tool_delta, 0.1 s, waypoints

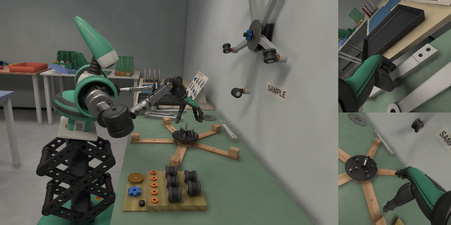R 115 389 1087, -1 100 0, 89 0 45, 96, tips 15 -12 123, 21 106 124, 4 106 125, -13 107 122, -28 104 102. L -64 570 1845, 0 100 -1, 8 -1 -100, 25, tips 16 -26 125, 20 -66 126, 4 -66 125, -12 -64 122, -28 -62 109. Base. Camera 590, 2 31 95, 100 -6 0

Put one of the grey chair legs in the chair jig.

R500500500501500500500 L501502485500500499485t501477493i500513496m500503499r500503499l501501500
